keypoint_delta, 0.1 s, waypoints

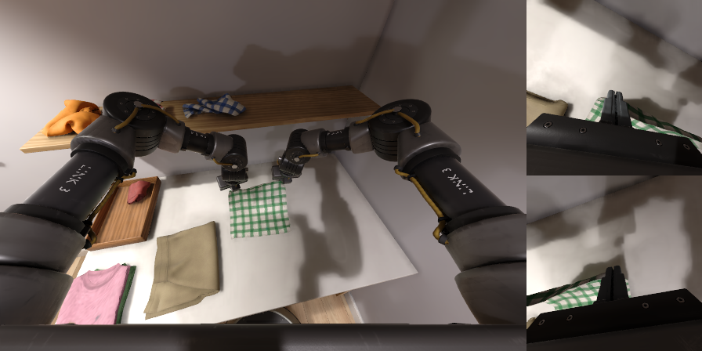R 84 592 520, -6 89 45, 99 0 12, 2. L -136 593 477, -19 89 41, 90 0 43, 1. Base. Head 0 48. Camera 1528, 0 74 67, 100 0 0

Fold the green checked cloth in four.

R496515521496502494505502495 L495517516506496507497496505 B500500500 E499500
